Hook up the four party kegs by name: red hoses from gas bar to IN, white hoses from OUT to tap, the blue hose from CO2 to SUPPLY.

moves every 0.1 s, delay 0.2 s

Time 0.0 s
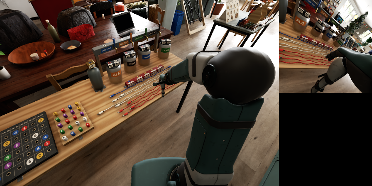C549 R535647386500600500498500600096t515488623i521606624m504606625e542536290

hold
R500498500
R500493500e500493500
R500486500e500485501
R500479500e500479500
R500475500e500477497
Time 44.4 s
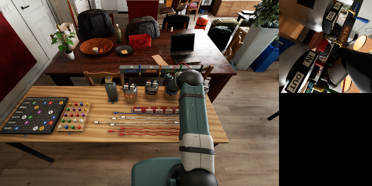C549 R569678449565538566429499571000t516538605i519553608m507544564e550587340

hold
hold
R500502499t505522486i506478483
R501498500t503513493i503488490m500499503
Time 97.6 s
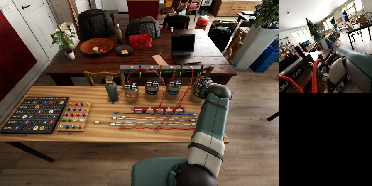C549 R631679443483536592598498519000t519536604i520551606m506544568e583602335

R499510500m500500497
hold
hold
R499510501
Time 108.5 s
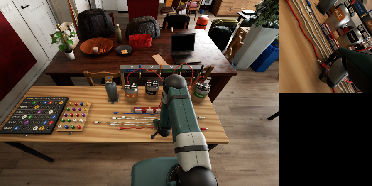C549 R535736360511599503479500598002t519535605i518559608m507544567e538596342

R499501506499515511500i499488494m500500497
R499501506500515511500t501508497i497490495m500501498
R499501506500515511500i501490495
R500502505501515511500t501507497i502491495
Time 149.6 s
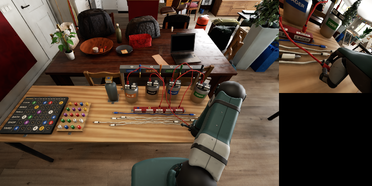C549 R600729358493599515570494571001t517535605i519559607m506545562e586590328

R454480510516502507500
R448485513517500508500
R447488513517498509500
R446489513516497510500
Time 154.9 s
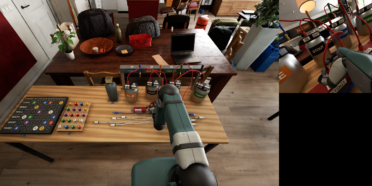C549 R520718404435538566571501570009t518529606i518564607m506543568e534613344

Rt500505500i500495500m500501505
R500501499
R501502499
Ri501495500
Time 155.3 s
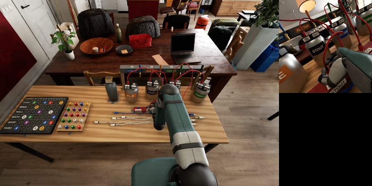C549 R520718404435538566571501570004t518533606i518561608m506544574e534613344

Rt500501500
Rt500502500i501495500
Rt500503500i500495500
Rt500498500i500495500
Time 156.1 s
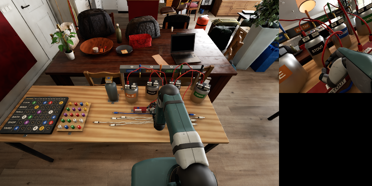C549 R520719403435538566572501570000t518536605i519553607m506544572e535613344

R500504500i505479483m500500497
R500507500i505479484m500500497
R499511500m500500497
R498516500m500500497
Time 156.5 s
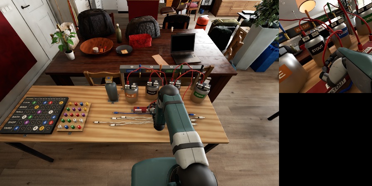C549 R520719404435537566571500570000t519538604i519553606m506544569e534614345

R498520499t502523485m500500497
R499520497t502523486m500500497
R501517496i504479487m500500497
R501510496
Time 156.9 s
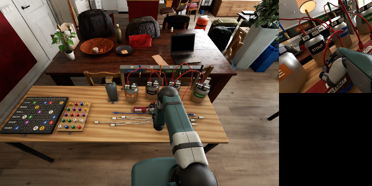C549 R519721405435537566571499570000t519538603i520553605m506544566e534617345

R501505497
R500505498i504479485m500501499
R500505498
hold
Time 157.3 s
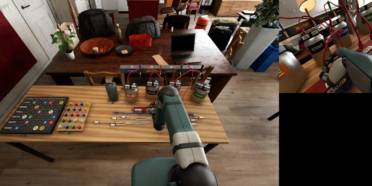C549 R520721404435538566571500570000t519537605i520553606m506544563e534615345

hold
R500502499t502521490i503481490m500500501
R500498498t501506507i499498508m500499505
R502495493501500499500t499479518i496527518m500498508
R503492487502500497500t498469516i496537515m500500506
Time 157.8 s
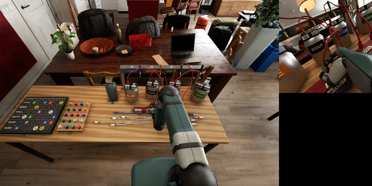C549 R520720404435538566571501570000t519537606i519553608m506545563e534615345

R504484479501498492500t497466510i497536508m500500506
R504475472499496487500i499518501m500500504
R503470470497495483500t498492500i500505500
R502469471496494482500t499498500
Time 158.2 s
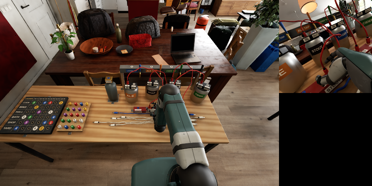C549 R522714395438545564569493572049t516504624i515592625m506544573e535607344

R502468476495493482500m500500501
R502466482495493482500i500499500
R501463489494492482500
R501461496493492483500
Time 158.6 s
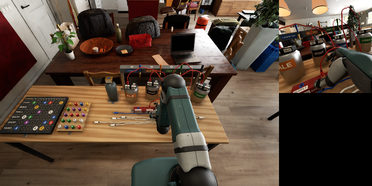C549 R524701385447564556559481579051t515502624i515592625m506543574e536587340

R500461503493492483500
R501463510493491483500
R501468520493491483500
R501474531493491484500
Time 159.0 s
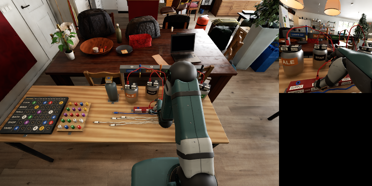C549 R525686385459581543543476587050t515502624i515592625m506543574e537565328

R501482543493490485500
R501490552493490485500
R502497555494491487500
R503501554495493489500
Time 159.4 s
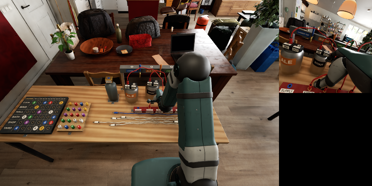C549 R525679399472591531528476593050t515502624i515592625m506543574e538558322

R504502550497495492500
R504504545498496494500
R505505540
R506506537500500498500
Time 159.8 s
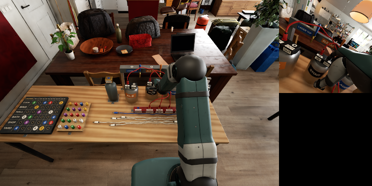C549 R527679420483596523515480597050t515502624i515592625m506543574e538565328

R506506534
R506506530
R505505525501501500500
R504504519
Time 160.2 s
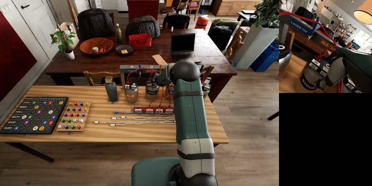C549 R529682435485597522514480597050t515502624i515592625m506543574e539575334

R503502511
hold
hold
hold
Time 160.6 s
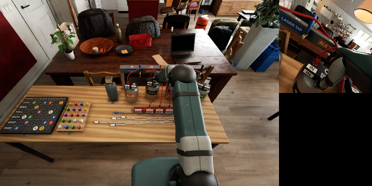C549 R530683442486596522514480597050t515502624i515592625m506543574e539579336

R500503500
R500507500
R500512500
R500515500
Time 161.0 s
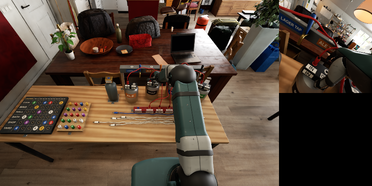C549 R530684442486596522514480597050t515502624i515592625m506543574e540580337

R500513500
R500510499
R500505499
hold
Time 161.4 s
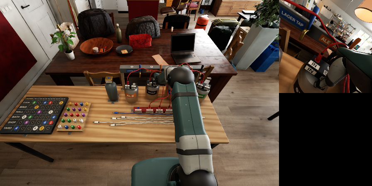C549 R530689442486596522514480597050t515502624i515592625m506543574e539584338

hold
hold
Rt501505497i500491491
Rt502511489i501487483
Rt501513483i501489483
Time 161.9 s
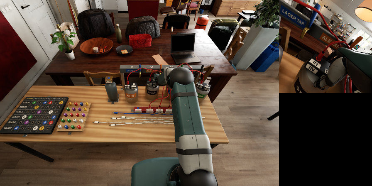C549 R530690441486596522514480597048t515503624i515588624m506543574e539584339

Rt501514491i501494499
Rt499506498i501492500m500500498
Rt499502500i501493498m500500497
Rt499502499i501492494
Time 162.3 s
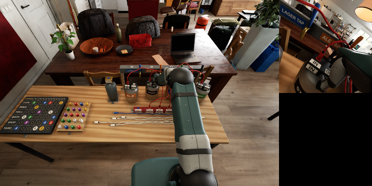C549 R530690442486596522514480597032t516516612i515582614m506543574e539584338

Rt500503498i501491495m500500498
Rt500502499i501493497m500500498
Rt499501500i500495499m500500499
R500500498t500501500i501493499
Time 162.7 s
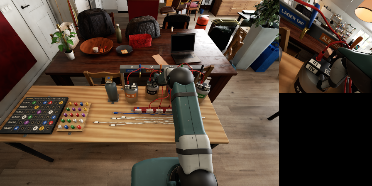C549 R530690442486596523514479597030t516517611i516581609m506544571e539584338

R500499498t500502500
R500498497i501491498m500500499
R500497496t500503499
R500496493i501489497
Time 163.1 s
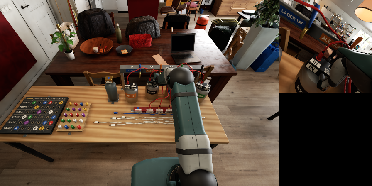C550 R530689442486596522514480597030t516518611i516582610m506543570e539584338

R500497490t500503499m500500499
R500498489t500503500i501488497
R500500489t500504499
R500501490t500505499i501487496m500500499
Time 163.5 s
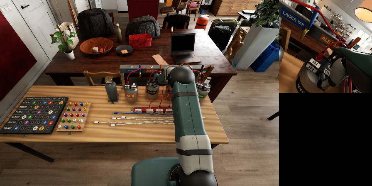C550 R530688439486596523514479597028t515519611i515582610m506544569e539581337

R500504491i502486496
R500506493t500506499
R500508495t500507498i502485496m500500499
hold
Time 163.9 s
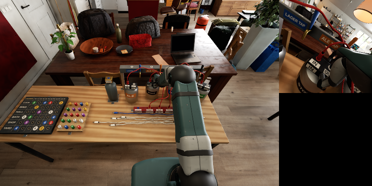C549 R530688438486596524514478597028t516519611i515582609m506544568e539580337

Rt500508498i502484496
Rt500509498i502483496m500501499
R499508495
Rt500510498i503482496m500500499
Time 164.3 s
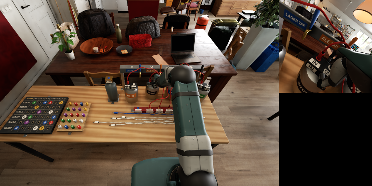C549 R530688438486596524514478596028t516519610i515582608m506544567e539580337

R499506497t500511497m500500499
R500501499i503481495
R500500499t499512497i502480495m500500499
R500500498499500500500
